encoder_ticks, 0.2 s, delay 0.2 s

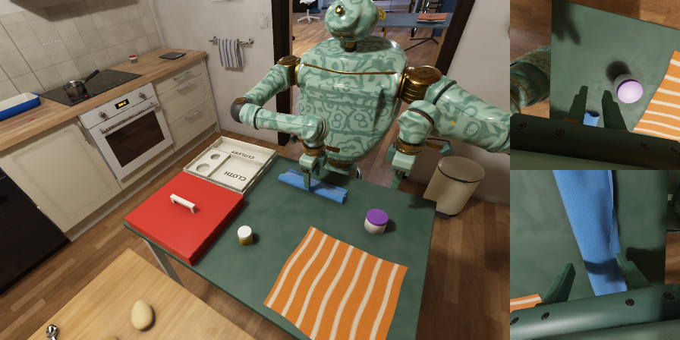R joints 91 12 -88 104 -135 112 147, 409 11 55, 0 1 -100, -100 3 0, 66. L joints 82 62 -61 128 141 -134 23, 392 267 132, 0 0 -100, 100 -2 0, 24. Torso joints 283. Base. Camera 1055 260 681, -61 -47 -64, -54 83 -10
3084,2189,1048,3235,517,3318,3722,66,2976,2752,1359,3508,3655,527,2307,24,283,0,0,2048

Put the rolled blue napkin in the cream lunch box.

3059,2192,1034,3231,498,3296,3728,66,2977,2751,1357,3510,3654,526,2311,24,283,0,0,2048
